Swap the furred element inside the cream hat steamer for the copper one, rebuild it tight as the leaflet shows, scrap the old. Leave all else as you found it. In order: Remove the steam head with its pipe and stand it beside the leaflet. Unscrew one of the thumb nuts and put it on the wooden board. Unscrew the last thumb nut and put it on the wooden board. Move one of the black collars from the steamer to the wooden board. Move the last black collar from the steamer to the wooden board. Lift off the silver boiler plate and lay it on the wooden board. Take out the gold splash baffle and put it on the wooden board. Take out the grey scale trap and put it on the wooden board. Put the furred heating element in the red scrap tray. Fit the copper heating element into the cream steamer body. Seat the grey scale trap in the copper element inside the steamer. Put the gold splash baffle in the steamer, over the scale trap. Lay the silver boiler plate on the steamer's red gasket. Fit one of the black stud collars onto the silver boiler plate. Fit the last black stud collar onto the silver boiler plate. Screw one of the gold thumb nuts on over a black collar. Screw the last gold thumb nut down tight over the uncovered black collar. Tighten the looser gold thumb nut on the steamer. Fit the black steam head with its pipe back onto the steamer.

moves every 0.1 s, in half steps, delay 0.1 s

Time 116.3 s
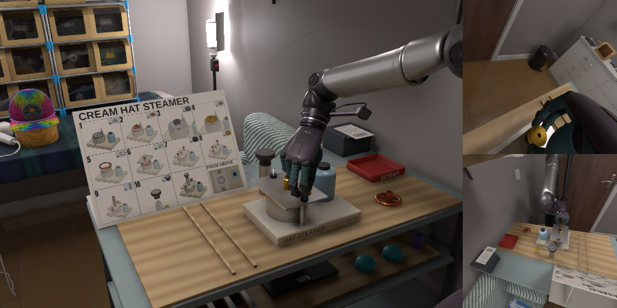C524 R538613459500600501448501414022t515529624i523565625m506566625r490543556l478542551e593530415

hold
hold
R502486499
R502474499t501517495m500491497
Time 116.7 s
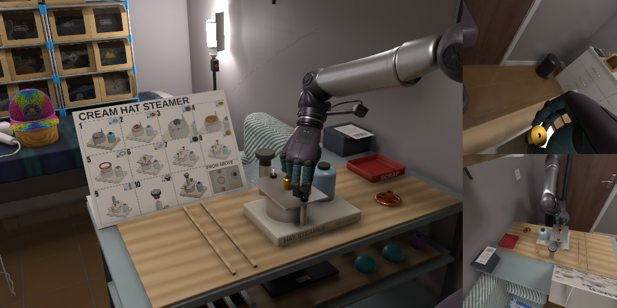C524 R538613459500600500454500411022t515529624i523565625m506566625r490543556l478542551e592531417

R502462499
R502456499500502500500
R504442500499512498500
R507428501499524498500t501511497i500494499m500494498
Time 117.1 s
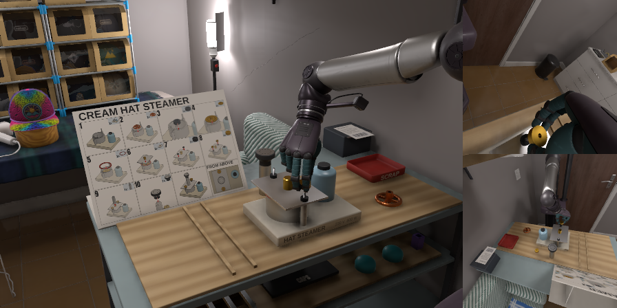C524 R537608459500600500454500411022t514529624i523564625m506566625r490543556l478542551e593531416

R512404508500540500500t502512497m500493497
R515388515500554500500t502514496i499493498m500492497
R524384527500566500500t502516495i498492497m500491496
R534396538500570500500t502518495
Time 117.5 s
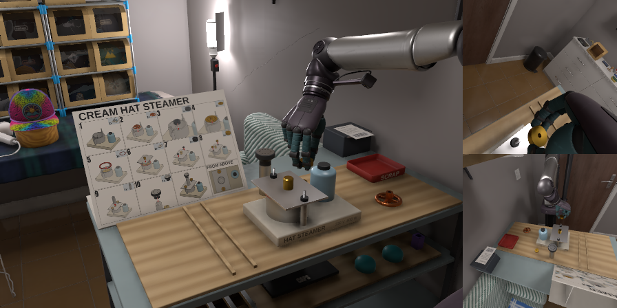C524 R539594461500600500437500422022t514528624i524564625m506566625r490543556l478542551e598527411

R542418547500574500500i499492498
R548440556501574502500
R551466563501574502500
R556488570501574502500
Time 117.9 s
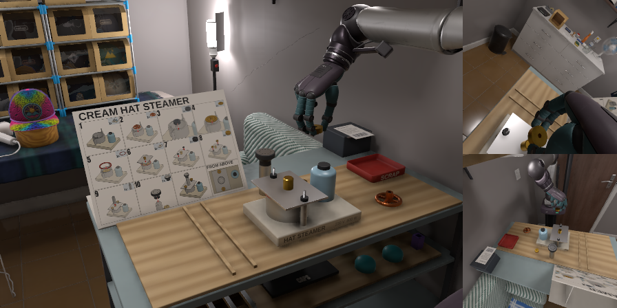C524 R545578468501600500410500456021t514529624i524564625m507566625r490543556l478542551e605525404

R559514572500574500500
R562534574500574500500
R561554572500574500500t503517495
R559572572502572499500
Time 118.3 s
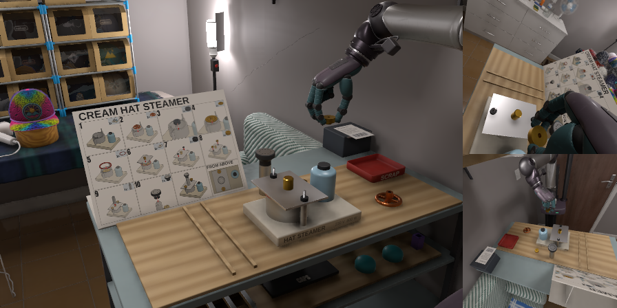C524 R554579480500600499400500498021t514529624i524564625m507566625r490543556l478542551e608524401

R558590569502572499500e495500498
R554604564502570499500e488502503
R548616556502568499500
R543622549502566499500
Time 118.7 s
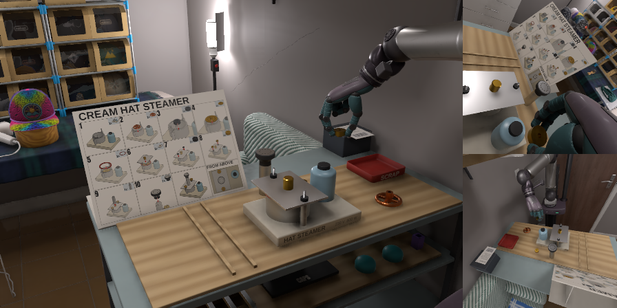C524 R564593493500600499409500540021t515529624i524564625m507566625r490543556l478542551e608523401

R534628540502562499500
R529630531502558499500
R520630522502554499500
R515624515502550499500t504517495
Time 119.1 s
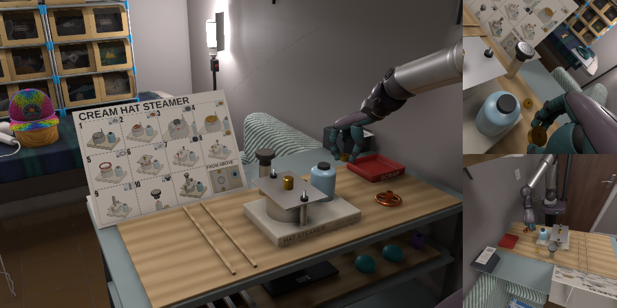C524 R570615501500600499430500571021t515529624i524564625m507566625r490543556l478542551e604525405

R510608509502542499500
R508590503502534499500
R504566500502522499500
R503548497
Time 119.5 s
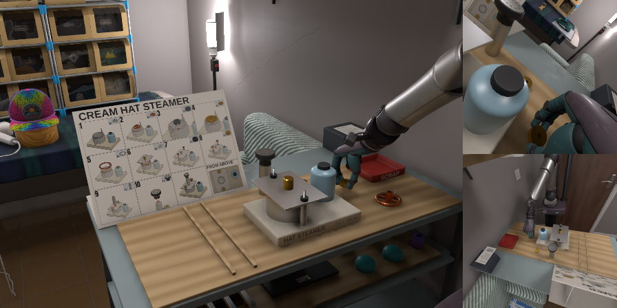C524 R572634503499600500451500587022t516528624i524564625m507565625r490543556l478542551e599528412

R501526497499504498500t501515496i498493498m499493498
R501512497t501512497i498494498m499494498
R500502500500500500500
hold
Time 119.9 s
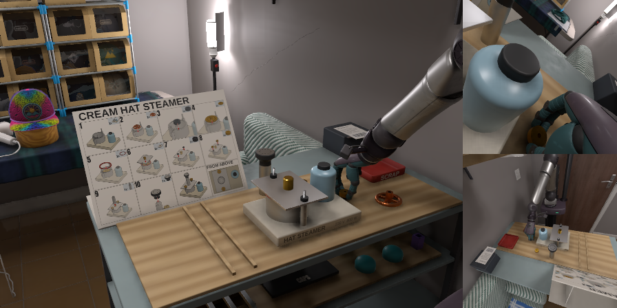C524 R572640503500600500456500590022t516528624i523564625m506565625r490543556l478542551e597529415

Rm500495498
Rt501515496m500494498
Rt500507498i500497499m500497499
Rt501500500i500500501m500500501
Rt500498500i500502500m500502500
Rt500496500i500504500m500504500
hold
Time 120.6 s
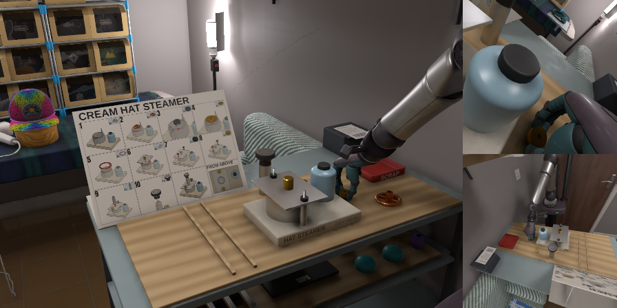C524 R572640503500600500456500590025t517526624i523565625m506566625r490543556l478542551e597529415

Rt500498500i500503500m500502500
Rt500498500
Rt500498500i500502500
R501494497t500497500i500502500
R501482497
R501472497i500502501
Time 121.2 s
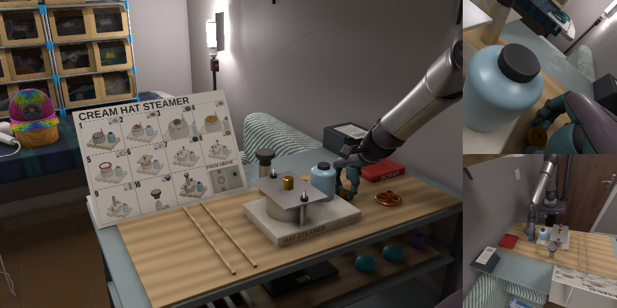C524 R572640503500600500456500590031t516523624i523569625m506569625r490543556l478542551e597529415

R502466499t499500500i500501500r500497503l500499501
R502470499m500501500r500498506l501498505
Rt499501500r500499505l500498504
Rr500500503l501499506
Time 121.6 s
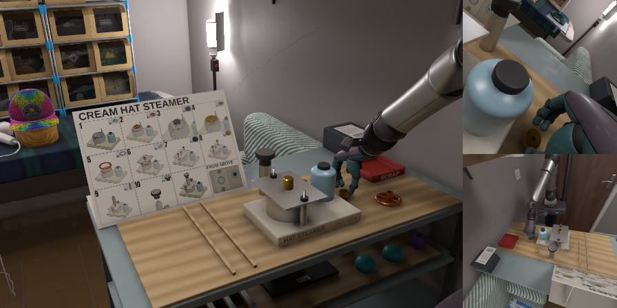C524 R572635503500600500456500590032t516523624i523570625m506569625r490540560l478540554e597528412

Rr500500502l500499504
Rr500500502l501499504
Rr500500502l500500502
Rr500500502
Rr500500502
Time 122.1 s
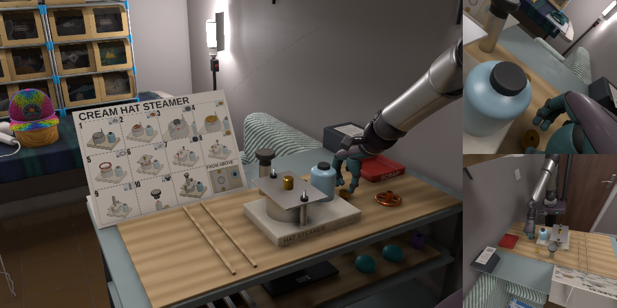C524 R572635503500600500456500590032t516523624i523570625m506570625r490541564l478539559e597528411

Rt499499501i500502501m500499500
Rt499492502i499511502m500492496
Rt499479502i496523502m499481479
Rt500470499i495530499m500475460r500500501
Rt501473497i494525496m500483458
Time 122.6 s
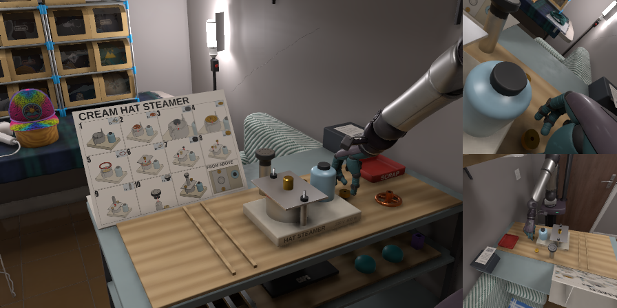C524 R572635503500600500456500590046t514510626i521587628m505555612r490541565l478539559e597528411

Rt501483497i495513496m501495475
Rm501498490
Rm500500495
hold
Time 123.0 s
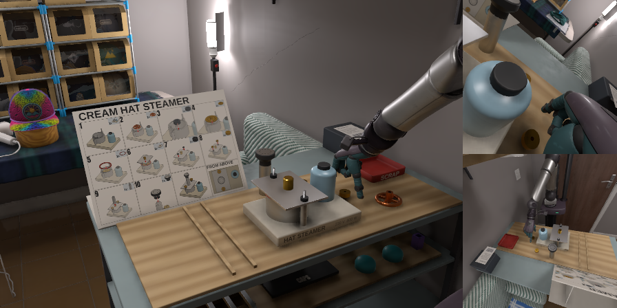C524 R572635503500600500456500590070t515488623i515601625m506543578r490541566l478539559e597528411

R501484497500504500500t500511501i500489500
R499460498500508500500m500500499
R494428492500516500500t500513500
R488402481503524501500t500510496i500491488
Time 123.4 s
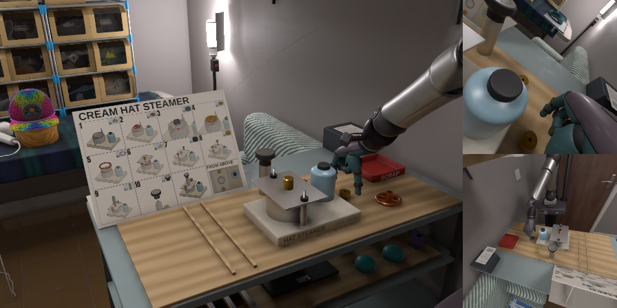C524 R572631503500600500458500591055t516498624i515591626m506544574r490541566l478539559e597528409

R477390466502532499500t500512490i501488482e506482408
R466390451500536500500t500513484i501490484e524482409
R457400440500538500500t500510486i501491492e542484421
R447416427502540499500t501511491i501490498e556486437
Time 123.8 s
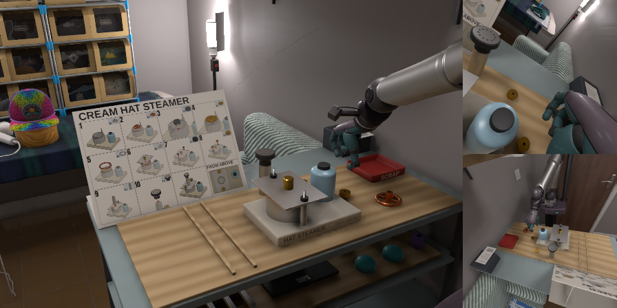C524 R567613497500600500475500597032t516514612i516578608m506544574r490541566l478539559e597525395

R440432417502542499500t501506498i500499499
R431452405502544499500t500504499i500496499m500500499r500500499
R424468398502546499500t500502499i500498500m501500500r500499500
R419492391504548498500t500502499
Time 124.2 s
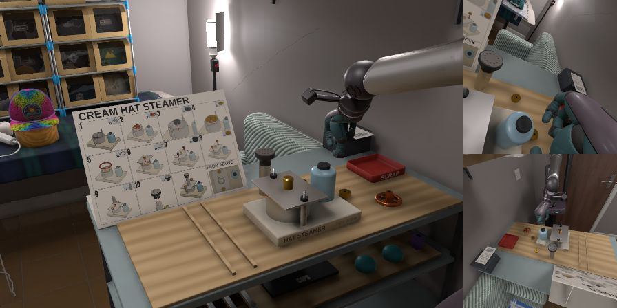C524 R556602483500600501500499600022t516521607i517572607m506544574r490541566l478539559e606523385

R419512391504550498500m500500501r500500501
R426536399502552499500i500498500
R437552414502552499500t501505499i501495498m500500498r500501498l501500498
R457560440499546498500t500501500i500498500m500500499r500500499l501500500
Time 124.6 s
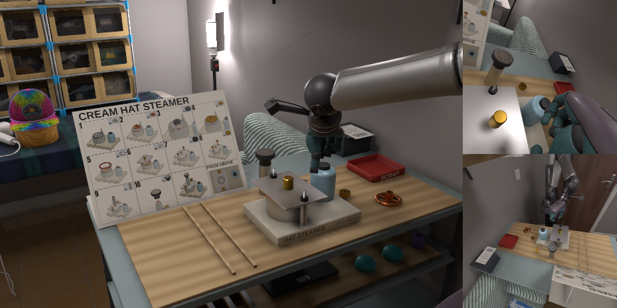C524 R541606464500600503533497594017t517524606i517567607m506544574r490540566l479539559e595525378

R476556465499536498500t501505499i501495499m500500498r500500498l500500499
R492538486500522500500t500500501i499503501m500500501r500500501l500500501
hold
hold
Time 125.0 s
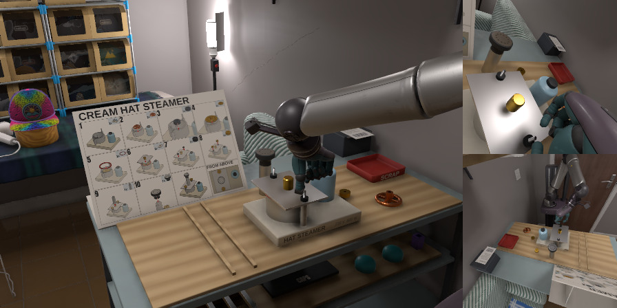C524 R538613459502600504548496588013t517527606i517566607m506544573r490540565l479539559e585529374

hold
hold
R504502498
R504506498
R503510497
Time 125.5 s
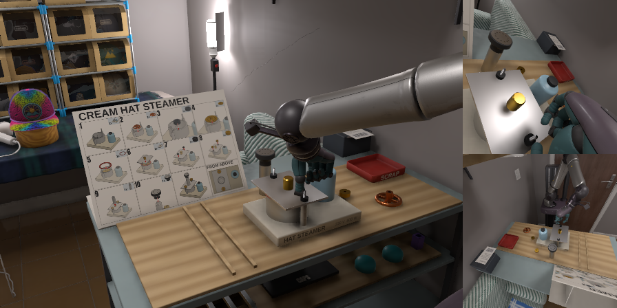C524 R538614459502600503548496588016t517526607i517569607m506544574r490540566l479539559e584529374

R501512497
R502512499
R503512501
R503512501
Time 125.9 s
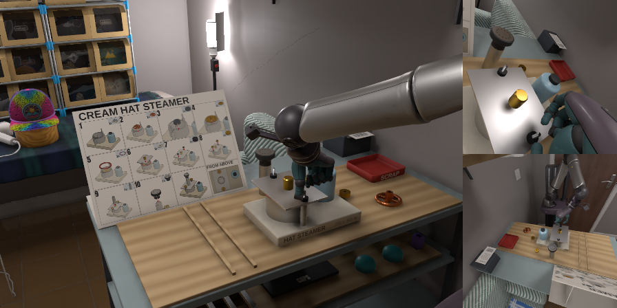C524 R538616459502600503548496588016t517526607i517569607m506544574r490540566l479539559e583530374

R502512499
R502512499
R502512499
R504512498
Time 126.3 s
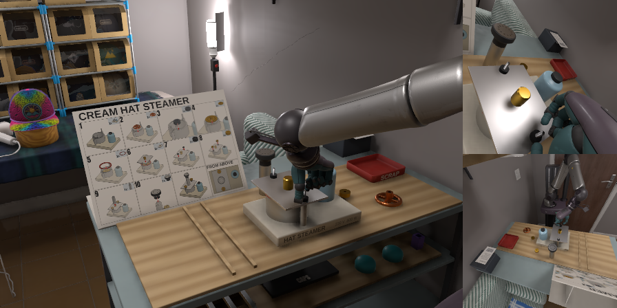C524 R538618459502600503548496588016t517526607i517569607m506544574r490540566l479539559e582530374

R504512498
R504512498
R503512501
R503512501
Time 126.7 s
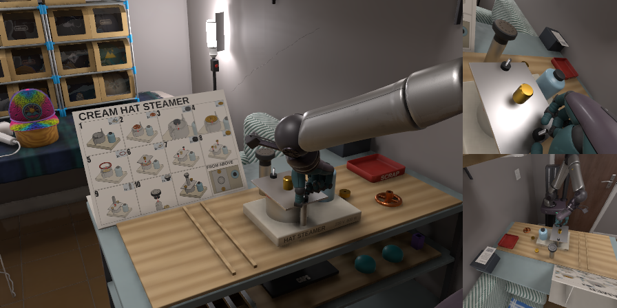C524 R538621459502600503548496588016t517526607i517569607m506544574r490540566l479539559e581531374

R502512499
R502498499
hold
Rt500499501
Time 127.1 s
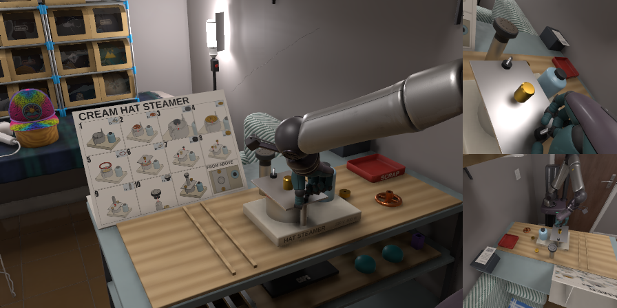C524 R538621459502600503548496588015t517526606i517569607m506544574r490540566l479539559e580531374

hold
Rt500499500
hold
Rt501504500i501496500
R504498500i501495500
R506498499
Rt500503500i500495500
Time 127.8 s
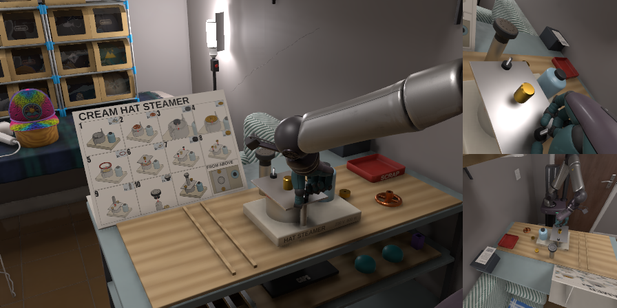C524 R538621459502600503548496588012t517528606i518566608m506544574r490540566l479539559e580531374

Ri500495500
Rt500502500
Rt500502500i501495500
Rt500499499i500499499
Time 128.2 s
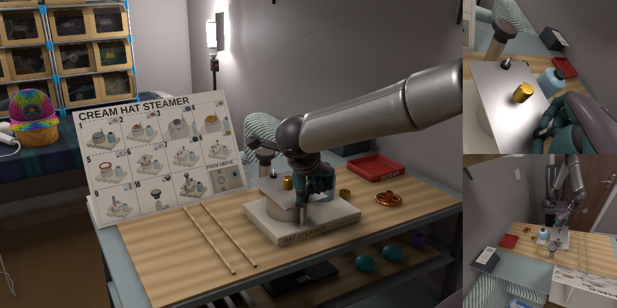C524 R538621459502600503548496588007t517531607i518561608m506544574r490540566l479539559e581531374

Rt500502498i500497498m500500498r500500498l500500499
Rt500503498i500497498m500500497r500500497l500500497
Rm500500497l501500497
Rt501504499i501496499m500500497r500500497
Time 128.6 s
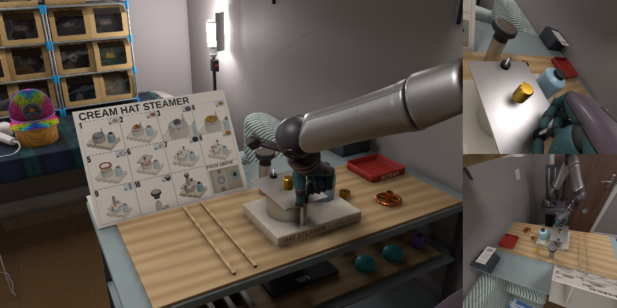C524 R538621459502600503548496588005t517531606i518560607m507544572r490540564l479539558e581531374

Ri501495499m500500497r500500497l501501498
R503496501i501495498m500500497l500500498
R502492499m500500497r500500497l500500498
R502486499m500500497l500500498
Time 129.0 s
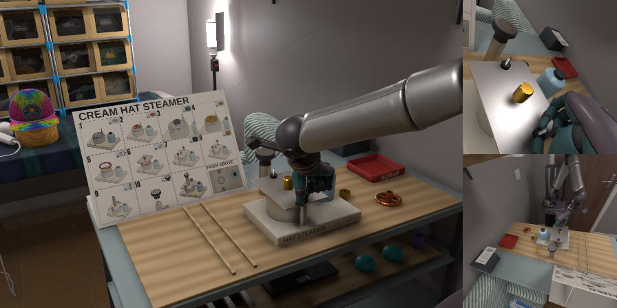C524 R538621459502600503548496588005t518532606i518560608m507544568r490540561l479540555e581531374

R502482499i501495498m500500497r500501497l500501498
R504478500
R504478500m500501497l500501498
R503476501r499501498
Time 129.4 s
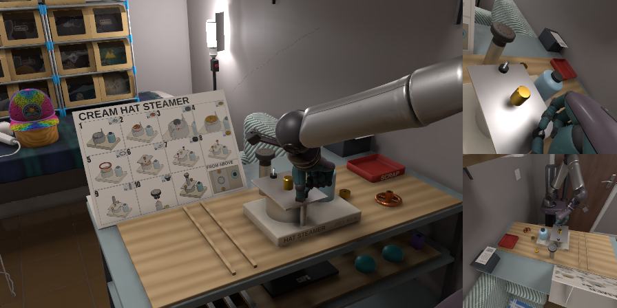C524 R538618459502600503548496588005t518532606i519560608m507544565r491541558l479541553e582530374

R502476499
R502476499
R504476498
R508472503500496500500r500502499l500501500
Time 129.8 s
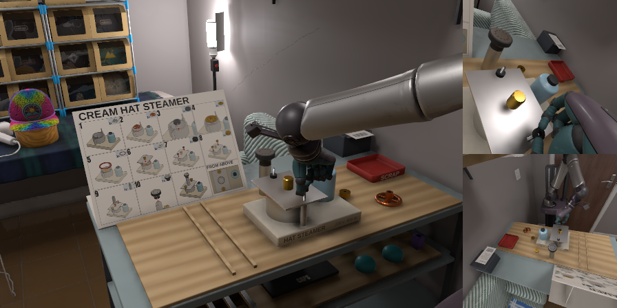C524 R538614459502600504548496588005t518532606i519560608m507545563r490542556l478541551e585529374

R518466506500488500500
R546472517500480500500
R578484530500474500500
R605508542500472500500
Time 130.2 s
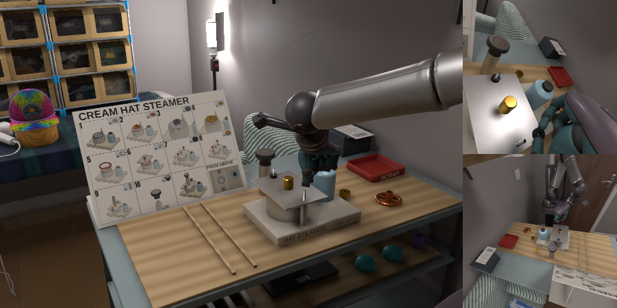C524 R542609461502600504541496591005t518532606i519560608m507545563r490543556l478542551e591527375

R616528548500472500500
R618548547500474500500
R616560546500476500500
R610574542500476500500
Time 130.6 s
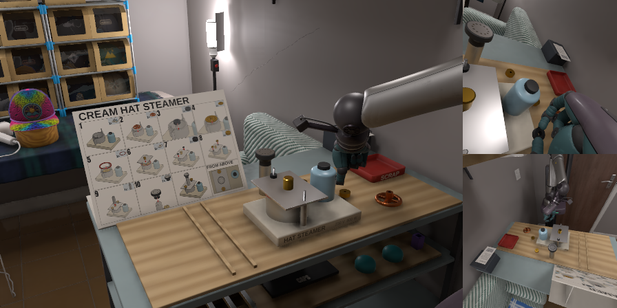C524 R562614469501600504526496597005t518532606i519560608m507545563r490543556l478542551e610522383

R602584539500476500500
R588594532500476500500
R573598528500478500500
R553592521502482499500
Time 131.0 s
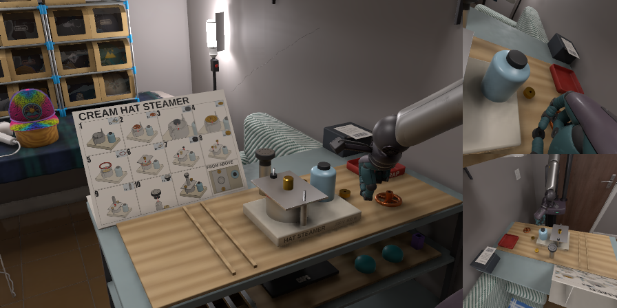C524 R578629475500600503511497599005t518532606i519560608m507545563r490543556l478542551e611522385

R532582514502484499500
R517564508
R508548503501494502500
R504528500
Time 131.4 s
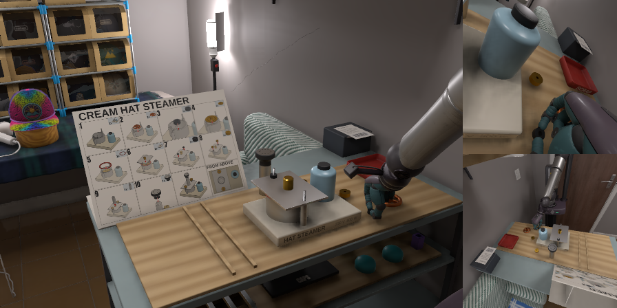C524 R583643477501600503503497600005t518532606i519560608m507545563r490543556l478542551e593525389

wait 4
Rt500501499i500498499
Rt500499500i500501500
Rt500497501i500503500
Rt500494500i500505500
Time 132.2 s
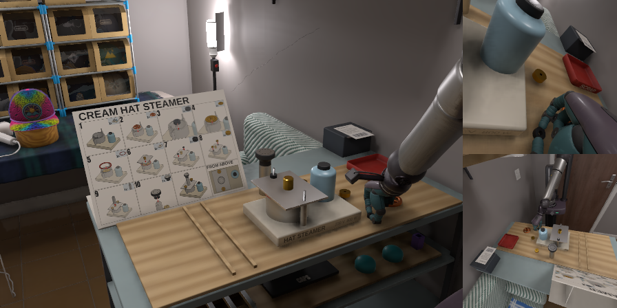C524 R583645477500600504502496600005t518532606i518560608m507545563r490543556l478542551e588527391

Rt499491500i499509500m500499505r500499502l500500502
Rt498491501i498509500m500499506r500498506l501498505
Rt498493501i498507500m500500506r500498504l501497505
R502498499t499495501m500500506r500498506l501498505
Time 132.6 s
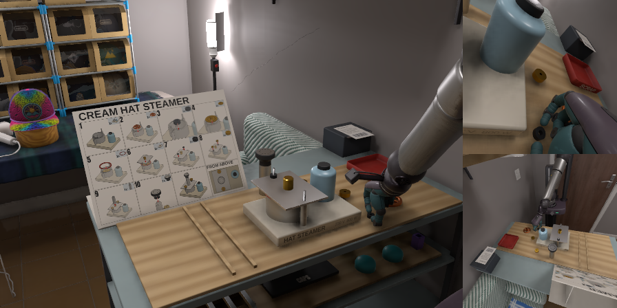C524 R583645477500600504502496600016t517525606i518568608m507544567r490542558l478542553e588527391

R502478499500502500500t500499501i500499500m500500506r500499506l500499504
R500452500t500503500i500495499m500500503r500499503l500500502
R494416502500506500500t500506499i501493499m500500497r500501498l500501498
R487390501500508500500m500500497r500500497l501501497
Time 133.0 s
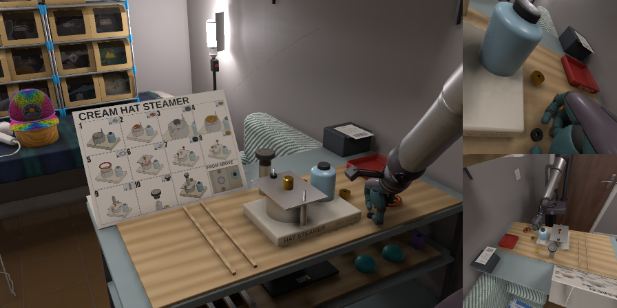C524 R583642477500600503503497600019t517523607i517570608m507544573r490540565l478539559e593526389

R476378504500512500500t500499500i500500501m500500502r500500502l501500502
R464376507500514500500t500499501i499503501r500500502l500500502
R445384513500518500500r500500502l500500502
R424394515500520500500i500502500r500500501l500499501
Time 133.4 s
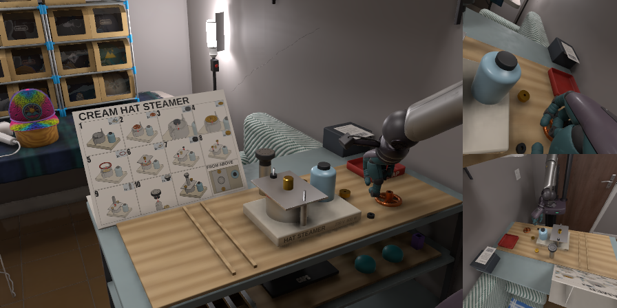C524 R579623478500600504509496600015t517525606i517567608m507544573r490540565l479540559e618522386

R400414515499520498500l500499501
R383434515500520500500r500500501
R371460518500520500500
R368484522500520500500
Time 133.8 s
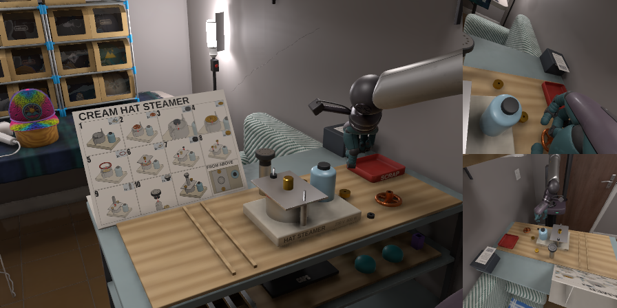C524 R564607481501600504521496598016t517525607i517569608m507544574r490540566l478539559e607522384

R367506524500520500500
R369524524500520500500
R377540522499522503500
R389554519499524503500
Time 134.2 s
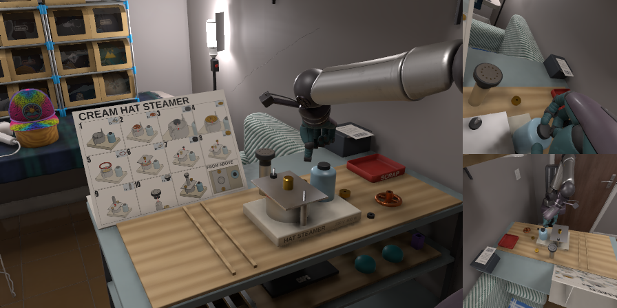C524 R541606485502600504533496594016t517525607i517569608m507544574r490540566l478539559e579531383

R415560515501522502500
R443562509500520500500
R472554506500514500500
R490544502501508502500
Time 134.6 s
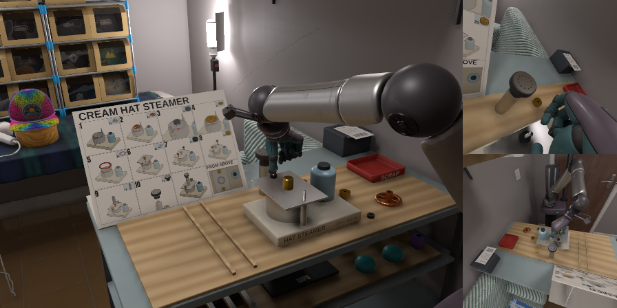C524 R525616488502600503545496589016t517525607i517569608m507544574r490540566l478539559e561543388

R500528500
R502514499
R502504499500500500500
hold
